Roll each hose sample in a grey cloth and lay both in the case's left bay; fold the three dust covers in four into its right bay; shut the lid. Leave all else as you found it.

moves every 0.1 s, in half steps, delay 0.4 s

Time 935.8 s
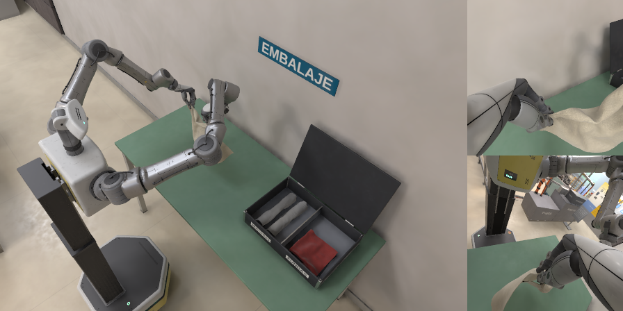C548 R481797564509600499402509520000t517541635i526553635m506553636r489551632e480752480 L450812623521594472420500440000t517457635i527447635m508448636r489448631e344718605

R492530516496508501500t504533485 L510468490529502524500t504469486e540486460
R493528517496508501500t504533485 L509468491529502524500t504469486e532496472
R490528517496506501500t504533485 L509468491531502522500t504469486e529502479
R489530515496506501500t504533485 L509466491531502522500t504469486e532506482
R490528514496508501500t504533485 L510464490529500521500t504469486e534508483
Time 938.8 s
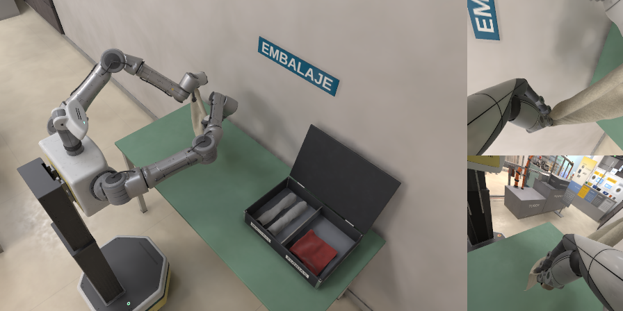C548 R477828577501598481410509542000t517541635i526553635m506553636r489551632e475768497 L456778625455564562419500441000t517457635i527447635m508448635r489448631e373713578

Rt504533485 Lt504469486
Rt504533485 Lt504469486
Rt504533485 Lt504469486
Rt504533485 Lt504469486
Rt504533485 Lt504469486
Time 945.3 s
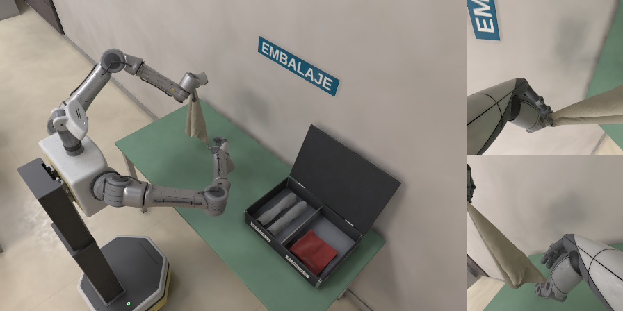C548 R479846581433537564567495574040t514523634i525579635m507579635r488579631e487795450 L456778625455564562419500441000t517457635i527447635m508448635r489448631e373713578

Lt504469486
Lt504469486
Lt504469486
Lt504469486
R496496501 Lt504469486
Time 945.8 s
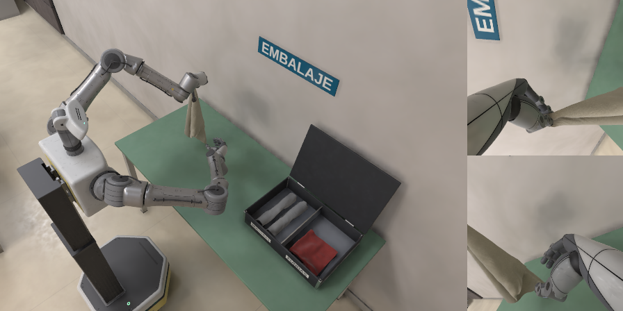C548 R479847582438531572576500566040t514523634i525579635m507579635r488579631e487795451 L456778625455564562419500441000t517457635i527447635m508448635r489448631e373713578

Lt504469486
Lt504469486
Lt504469486
Lt504469486
Lt504469486
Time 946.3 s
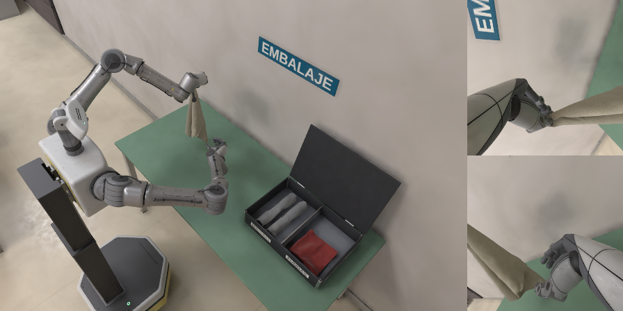C548 R478847582438531572575500566040t514523634i525579635m507579635r488579631e487795451 L456778625455564562419500441000t517457635i527447635m508448635r489448631e373713578

Lt504469486
Lt504469486
Lt504469486
Lt504469486
Lt504469486
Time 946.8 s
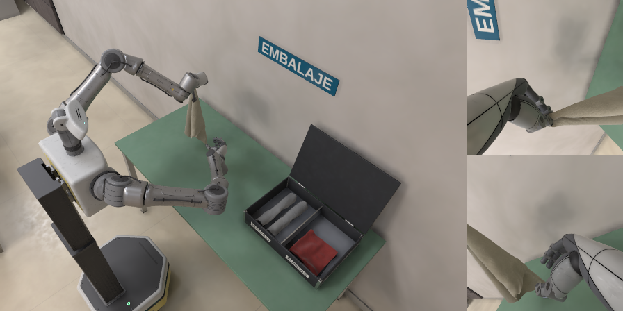C548 R479847582437531572575500566040t514523634i525579635m507579635r488579631e487795451 L456778625455564562419500441000t517457635i527447635m508448635r489448631e373713578

Lt504469486
Lt504469486
Lt504469486
Lt504469486
Lt504469486
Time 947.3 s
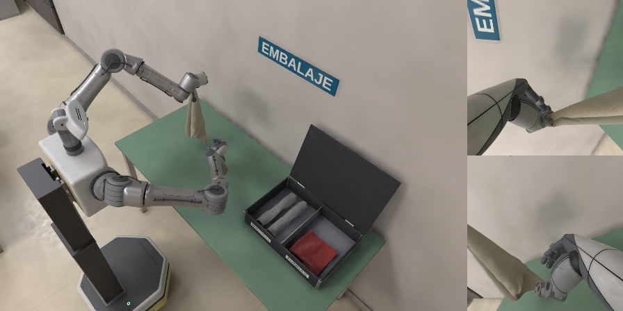C548 R479847582437531572575500566040t514523634i525579635m507579635r488579631e487795451 L456778625455564562419500441000t517457635i527447635m508448635r489448631e373713578

Lt504469486
Lt504469486
Lt504469486
Lt504469486
Lt504469486
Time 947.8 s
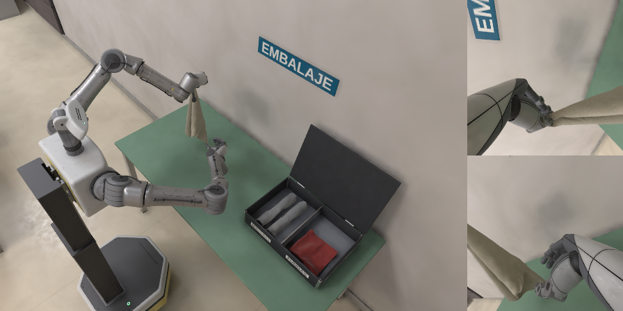C548 R479847582437531572575500566040t514523634i525579635m507579635r488579631e487795451 L456778625455564562419500441000t517457635i527447635m508448635r489448631e373713578

Lt504469486
Lt504469486
Lt504469486
Lt504469486
Lt504469486
Lt504469486
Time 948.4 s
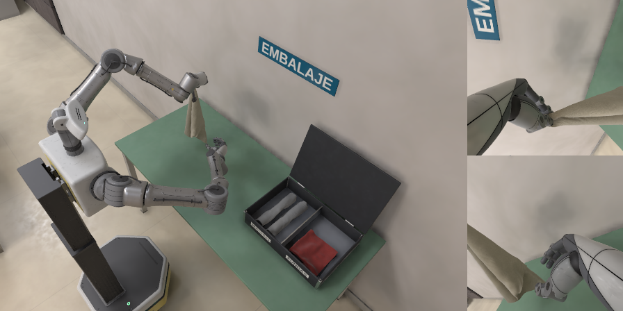C548 R479847582437531572575500566040t514523634i525579635m507579635r488579631e487795451 L456778625455564562419500441000t517457635i527447635m508448635r489448631e373713578

Lt504469486
Lt504469486
Lt504469486
Lt504469486
Lt504469486
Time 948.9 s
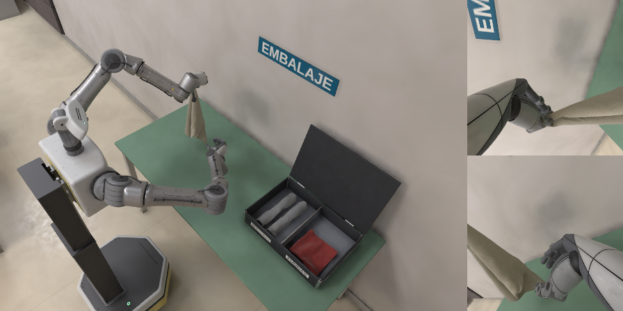C548 R478847582437531572575500566040t514523634i525579635m507579635r488579631e487795451 L456778625455564562419500441000t517457635i527447635m508448635r489448631e373713578

Lt504469486
Lt504469486
Lt504469486
Lt504469486
Lt504469486
Lt504469486
Lt504469486
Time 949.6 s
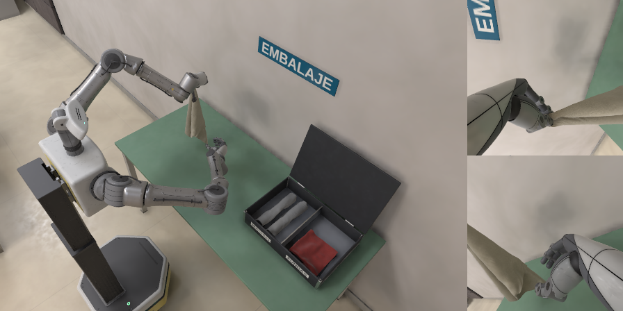C548 R478847582437531572575500566040t514523634i525579635m507579635r488579631e487795451 L456778625455564562419500441000t517457635i527447635m508448635r489448631e373713578

Lt504469486
Lt504469486
Lt504469486
Lt504469486
Lt504469486
Lt504469486
Lt504469486
Lt504469486
